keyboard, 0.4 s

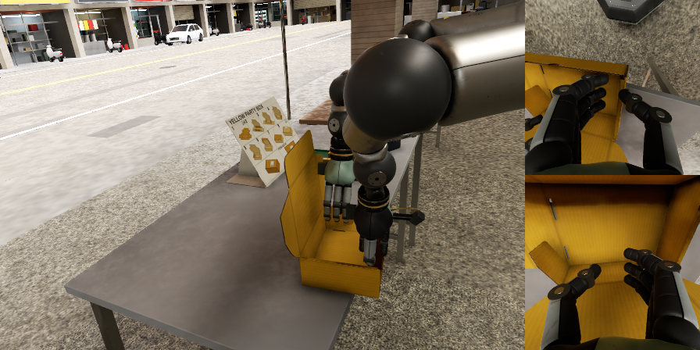R 153 490 862, -9 99 -11, -30 -14 -95, 34, tips 0 -27 145, 23 25 147, 0 25 146, -23 25 147. L 195 503 690, 6 97 22, -37 22 -90, 18, tips 0 18 145, 23 -15 146, 0 -17 147, -23 -17 146. Base. Camera 614, -4 39 92, 100 9 0

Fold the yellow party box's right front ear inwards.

R> d39 r1 w85 i1 e2 l2 z7 thumb 0 -3 0 index 0 3 0 middle 0 3 0 ring 0 3 0 L> a26 f2 w53 k9 q1 j3 z2 index 0 -1 0
